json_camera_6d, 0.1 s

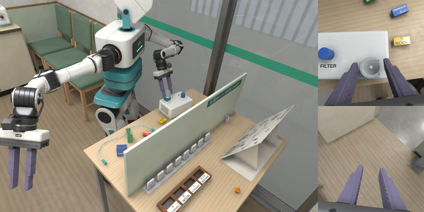R -409 233 647, -9 99 6, -99 -10 4, 34. L 57 -86 1453, 21 90 37, -71 40 -57, 54. Base. Camera 972, 5 -79 -62
{"right": {"position": [-0.409, 0.233, 0.647], "rotation": [-0.046, 0.052, -0.998, -0.995, -0.096, 0.041], "gripper": 0.034}, "left": {"position": [0.057, -0.086, 1.453], "rotation": [0.667, 0.140, -0.732, -0.713, 0.404, -0.573], "gripper": 0.054}, "base": [0.000, 0.000, 0.000]}

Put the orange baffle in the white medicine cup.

{"right": {"position": [-0.409, 0.233, 0.647], "rotation": [-0.046, 0.052, -0.998, -0.995, -0.096, 0.041], "gripper": 0.034}, "left": {"position": [0.056, -0.097, 1.446], "rotation": [0.667, 0.140, -0.732, -0.714, 0.404, -0.572], "gripper": 0.054}, "base": [0.000, 0.000, 0.000]}
